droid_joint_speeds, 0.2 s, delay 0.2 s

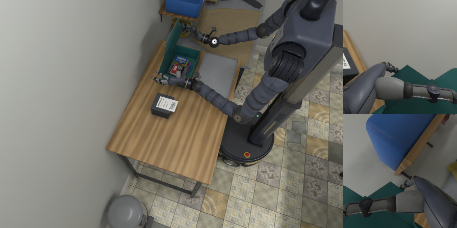R joints 15 19 -35 75 76 31 39, 651 -153 173, 76 64 11, 63 -77 8, 96, tips 102 -19 77, 21 82 126, 4 139 114, -16 134 108, -35 118 92. L joints 9 16 -29 80 80 34 29, 631 165 174, 84 -53 11, -53 -85 -8, 96, tips 101 19 77, 22 -105 125, 4 -140 114, -15 -133 108, -35 -118 91. Torso joints 830. Base. Camera 258 923 1217, 19 -42 -89, -92 -39 -1

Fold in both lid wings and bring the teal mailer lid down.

[-0.01, 0.00, 0.00, 0.01, 0.00, 0.00, 0.00, 0.01, 0.000, 0.000, 0.000, 0.005, 0.015, -0.003, 0.000, 0.000, 0.000, 0.000, 0.000, 0.000, 0.000, 0.000, 0.000, -0.01, -0.01, 0.01, 0.02, 0.01, -0.01, -0.03, 0.00, 0.000, 0.000, 0.000, 0.000, 0.000, 0.000, 0.000, 0.000, 0.000, 0.000, 0.000, 0.000, 0.000, 0.000, 0.000, 0.000, 0.000, 0.000, 0.00]
